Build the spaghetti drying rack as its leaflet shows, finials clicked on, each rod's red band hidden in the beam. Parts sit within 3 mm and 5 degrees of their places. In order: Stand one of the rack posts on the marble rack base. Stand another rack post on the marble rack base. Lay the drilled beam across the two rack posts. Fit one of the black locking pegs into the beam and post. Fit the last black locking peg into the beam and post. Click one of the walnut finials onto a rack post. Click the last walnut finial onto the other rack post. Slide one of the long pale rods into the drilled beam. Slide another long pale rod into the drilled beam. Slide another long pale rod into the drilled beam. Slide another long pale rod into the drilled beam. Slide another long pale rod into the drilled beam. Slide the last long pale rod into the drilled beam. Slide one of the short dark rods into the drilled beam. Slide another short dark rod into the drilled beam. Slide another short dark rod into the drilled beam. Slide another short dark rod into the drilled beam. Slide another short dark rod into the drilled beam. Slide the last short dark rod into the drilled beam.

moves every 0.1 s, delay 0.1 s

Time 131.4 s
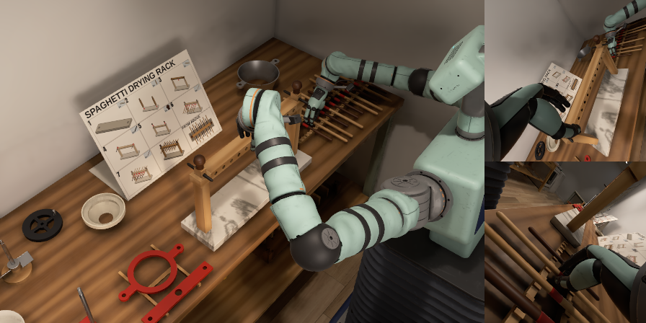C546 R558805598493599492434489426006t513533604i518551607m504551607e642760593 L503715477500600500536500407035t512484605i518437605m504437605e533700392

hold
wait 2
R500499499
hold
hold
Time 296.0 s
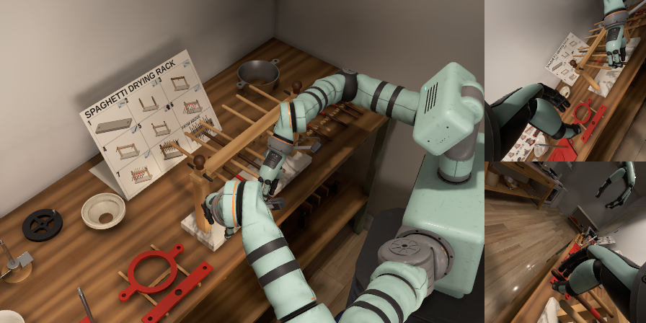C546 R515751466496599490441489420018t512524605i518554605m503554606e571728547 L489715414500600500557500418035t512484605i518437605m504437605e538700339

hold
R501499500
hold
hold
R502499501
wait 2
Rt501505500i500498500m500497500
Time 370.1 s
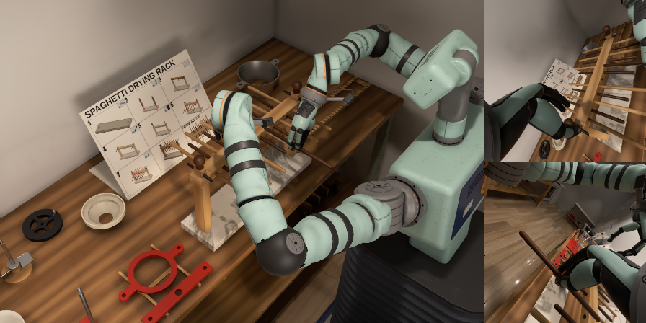C546 R534740492495600491438490422005t512533605i518552607m503551607e591713573 L489715475500600500534500406035t512484605i518437605m504437605e518701390

R498523494
R498515499
R498509501
hold
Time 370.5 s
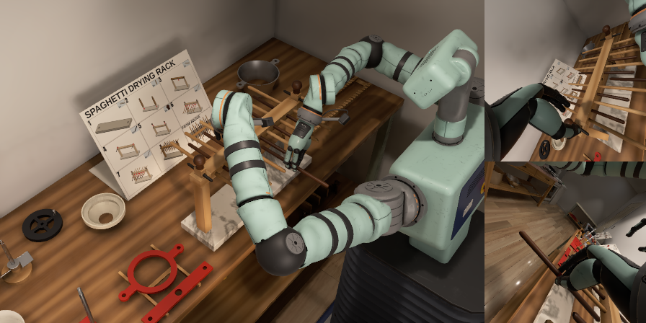C546 R533749490495599491438490422005t512533605i518552607m503551607e590718572 L489715475500600500534500406035t512484605i518437605m504437605e518701390

hold
hold
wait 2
R502498501
hold
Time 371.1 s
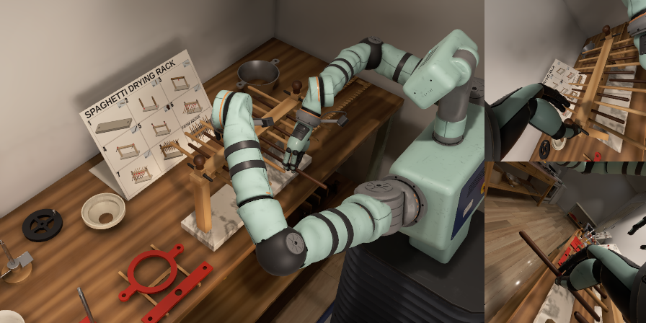C546 R533750490495599491438490422005t512533605i518552607m503551607e590719572 L489715475500600500534500406035t512484605i518437605m504437605e518701390

hold
R502499500
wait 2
R499498503501499501500
R496497506501498502500
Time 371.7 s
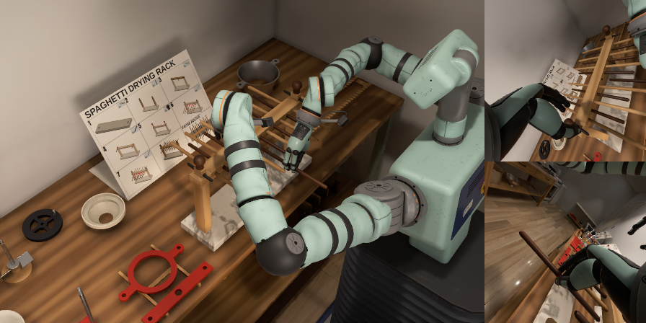C546 R532750491495600492439490421005t512533605i518552607m503551607e590719572 L489715475500600500534500406035t512484605i518437605m504437605e518701390

R496497506501498502500
R497498505
R498498503
hold
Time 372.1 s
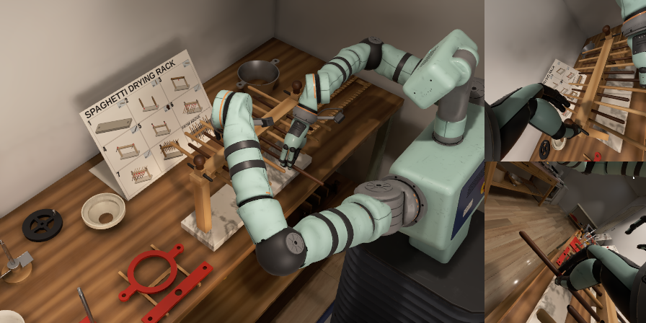C546 R530749493493599492441490420005t512533605i518552607m503551607e590719573 L489715475500600500534500406035t512484605i518437605m504437605e518701390

hold
R499499502
R495499505
R494499506
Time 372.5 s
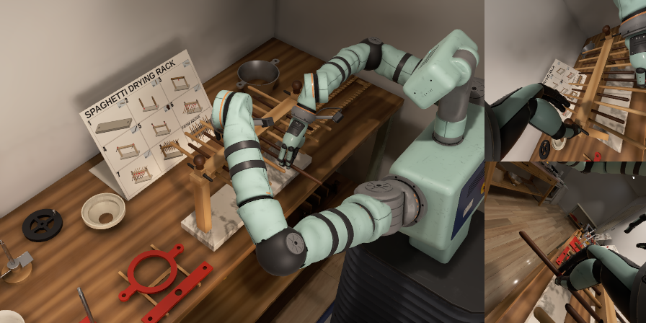C546 R529749494493599492441490420005t512533605i518552607m503551607e590720572 L489715475500600500534500406035t512484605i518437605m504437605e518701390

R495499506
R496498505
R497498504
R499498502
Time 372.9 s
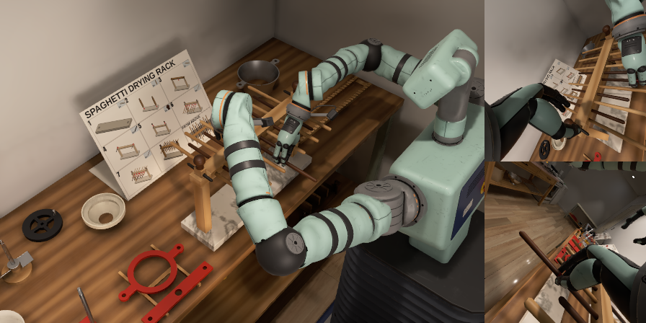C546 R526750496493599492441490420005t512533605i518552607m503551607e590720572 L489715475500600500534500406035t512484605i518437605m504437605e518701390

hold
hold
hold
R497498505
R492498509
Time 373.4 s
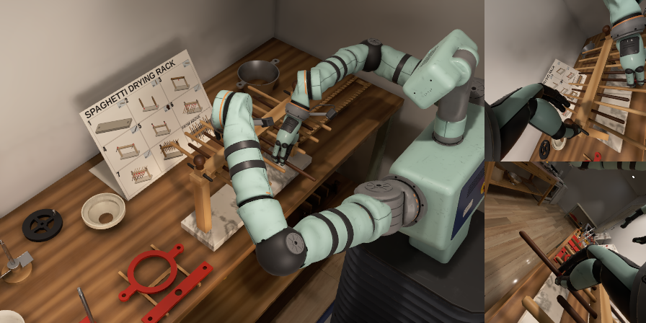C546 R525749497493599492441490420005t512533605i518552607m503551607e590720572 L489715475500600500534500406035t512484605i518437605m504437605e518701390

R489498511
R488499512
R490499511
R493498508
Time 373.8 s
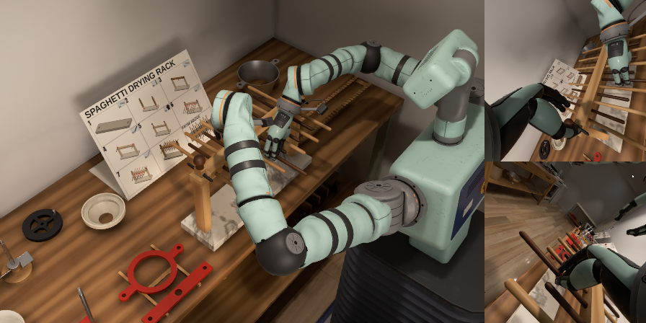C546 R519749502493599492441490420005t512533605i518552607m503551607e589722571 L489715475500600500534500406035t512484605i518437605m504437605e518701390

R497498505
hold
hold
hold
Rt500502499i500498499m500498499
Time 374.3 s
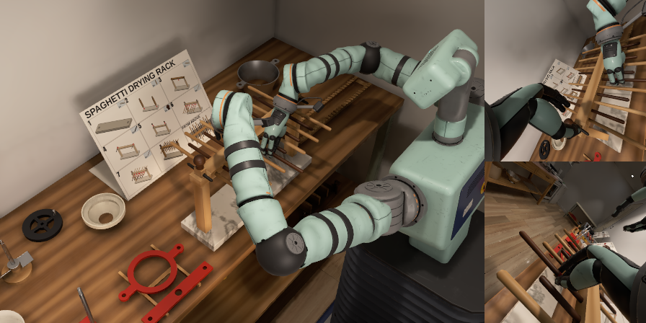C546 R518749503493599492441490420005t512533605i518552607m503551607e589722571 L489715475500600500534500406035t512484605i518437605m504437605e518701390

Rt500499500i500499500m500499500
Ri500501500m500501500
Rt500499500i500502500m500502500
Rt500499500i500503500m500503500
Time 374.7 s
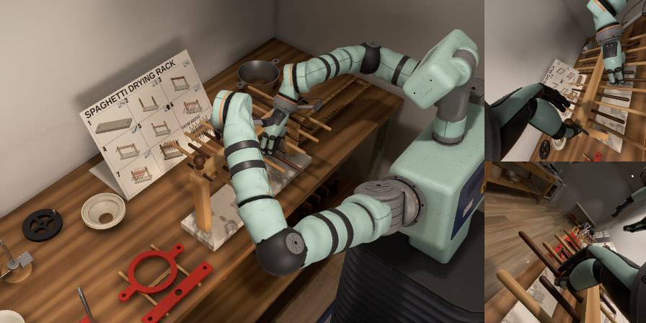C546 R518749503493599492441490420008t512531605i518553607m503552607e589722571 L489715475500600500534500406035t512484605i518437605m504437605e518701390

Rt500498500i500503500m500503500
Rt500493500i500504499m500504499
Ri500501499m500502499
Ri500499499m501500498
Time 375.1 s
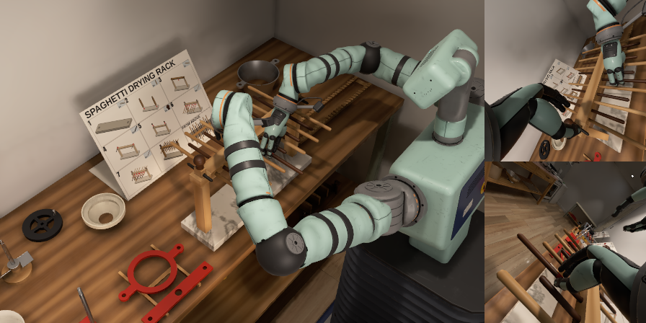C546 R518749503493599492441490420016t512527605i518556606m503556607e589722571 L489715475500600500534500406035t512484605i518437605m504437605e518701390

hold
R505499497
R511499491
R518499484
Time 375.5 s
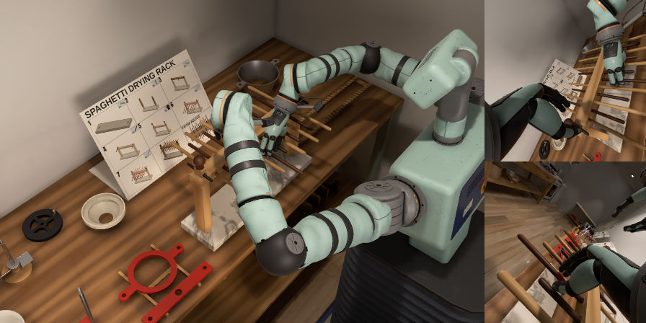C546 R519749502493599492441490420018t512524605i518555605m504555605e589722572 L489715475500600500534500406035t512484605i518437605m504437605e518701390

R525499478
R528499476e502492501
R526500478e501492500
R521502483
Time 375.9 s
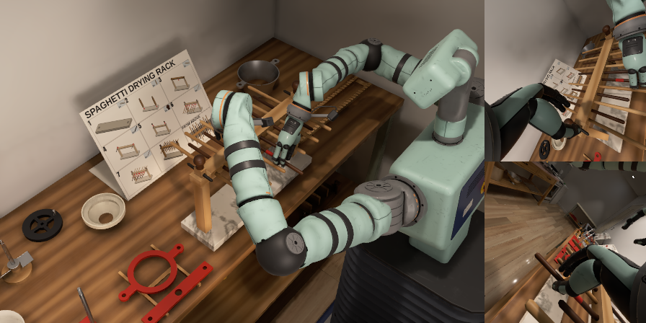C546 R529750493493599493440490420018t512524605i518555605m504555605e590718572 L489715475500600500534500406035t512484605i518437605m504437605e518700390

R515503488
R509501494
hold
R502499500
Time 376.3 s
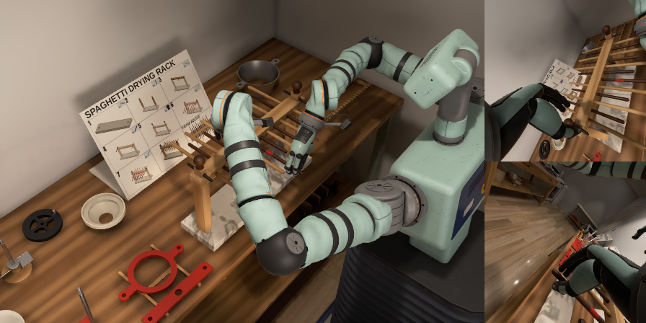C546 R535751488493599493440490420018t512524605i518555605m504555605e590718572 L489715475501600500534500406035t512484605i518437605m504437605e518700390

hold
hold
Rt500505500i501498500m499497500
hold
Rt501505499i500498500
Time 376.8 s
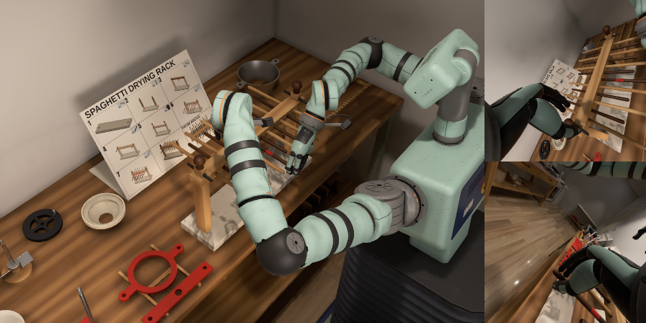C546 R535751488493599492441490420013t512527605i519554605m503553605e590718572 L489715475500600500534500406035t512484605i518437605m504437605e518700390

Rt501506499i500498500m500497500
Rt501506499i500498500
Ri500498500m500497500
Rt501506499i500498500m501497500
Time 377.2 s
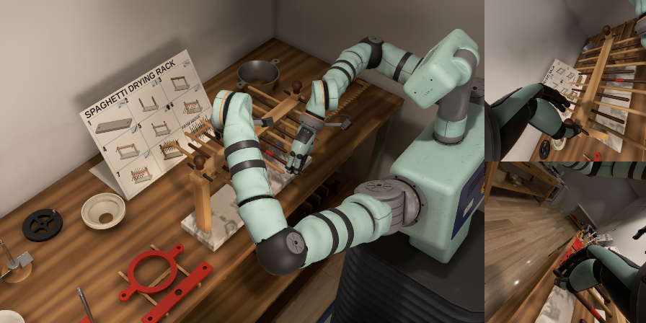C546 R535751488493599492441490420007t513532604i519552606m503551606e590718572 L489715475500600500534500406035t512484605i518437605m504437605e518700390

Rt500507498
Rt500508498i499498500m501497500
Rt500508497
Rt500508498m500497500
Rt499508497
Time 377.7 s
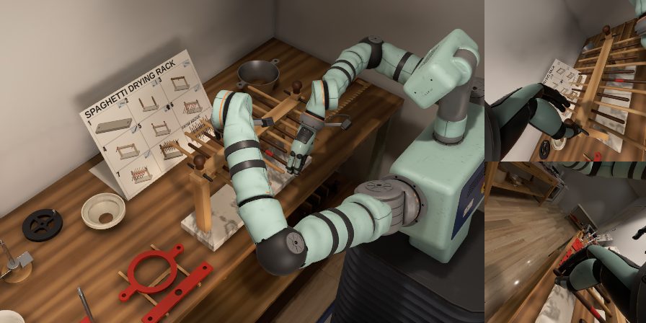C546 R535751488493599492441490420006t513534604i518553606m504551607e590718572 L489715475500600500534500406035t512484605i518437605m504437605e518700390

R502498500
R502496500499499499500
R501493502497499498500
R495495507498499498500
